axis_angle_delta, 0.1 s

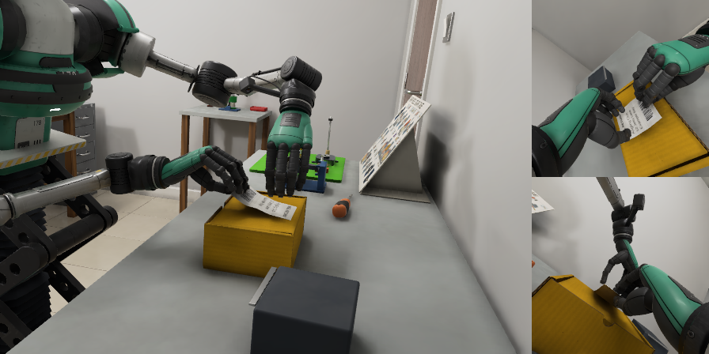R 499 -18 115, 87 4 -50, 49 12 86, 0, tips 15 42 123, 21 54 124, 3 52 124, -13 51 121, -28 52 110. L 564 -4 126, 0 0 -100, -6 100 0, 34, tips 15 -22 124, 21 -71 126, 4 -71 125, -12 -72 122, -27 -74 109. Base. Camera 714 -755 344, -22 94 -26, 97 24 8

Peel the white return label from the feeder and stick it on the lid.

right position: -0.2 0.0 -0.7; rotation: -0.69 0.63 0.36 0.1; thumb: -0.1 0.5 -0.2; index: -0.1 -0.4 -0.1; middle: 0.0 -0.4 -0.2; little: 0.0 0.0 0.0
left position: 0.1 -0.6 -1.3; rotation: -0.69 -0.42 0.59 0.2; gripper: 3.4; thumb: 0.0 0.1 0.0; index: 0.0 0.0 -0.1; ring: 0.0 -0.1 0.0; little: 0.0 0.0 0.0
base: 0.0 0.0 0.0
